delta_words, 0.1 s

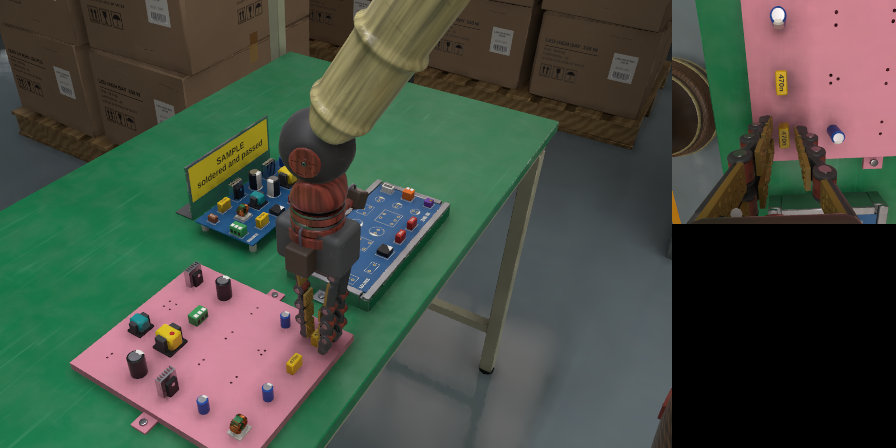R -15 622 605, 0 100 0, -85 0 53, 23. Camera 659, 1 60 80, 100 -1 0

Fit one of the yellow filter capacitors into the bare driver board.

R right 0 tipaway 0 close 14
